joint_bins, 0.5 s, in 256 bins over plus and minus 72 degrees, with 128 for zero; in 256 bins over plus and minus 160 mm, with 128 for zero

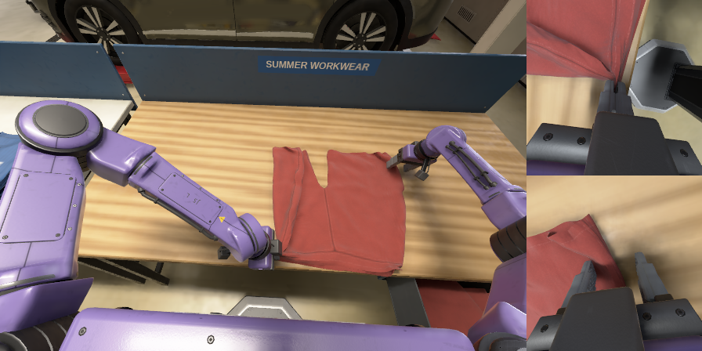R joints 66 53 107 53 -75 -73 24, 643 -483 842, 30 6 -95, -10 -99 -9, 56. L joints 105 20 54 134 -105 -51 46, 287 -18 862, 10 -33 -94, -99 -1 -10, 4. Torso joints 765. Base. Head 3 54. Camera 123 3 1471, 58 3 -81, 5 -100 0

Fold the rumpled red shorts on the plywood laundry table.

128 128 126 132 126 130 132 81 128 128 128 128 128 128 127 15 128 128 128 128 128 128
